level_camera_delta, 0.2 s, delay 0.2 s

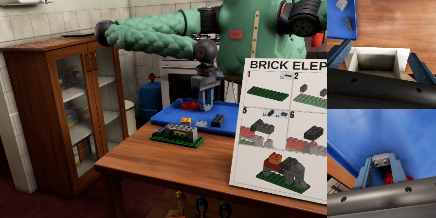R 139 376 1050, 0 100 1, -78 0 -63, 30. L 485 81 760, 0 100 0, 80 0 -60, 110. Camera 400, -2 34 94, 100 7 0

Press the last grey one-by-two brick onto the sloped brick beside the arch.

R494469493500499500489 L500500500500500500500
